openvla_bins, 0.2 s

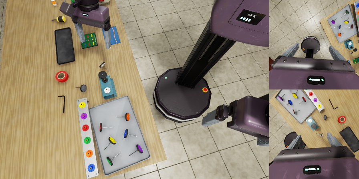R -144 -175 525, -6 61 79, -95 -28 14, 92. L 218 90 315, 1 38 92, -94 -31 14, 110. Camera 703, -1 -38 -92

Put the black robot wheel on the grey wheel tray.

128 135 144 101 120 126 202 128 128 128 128 128 128 255
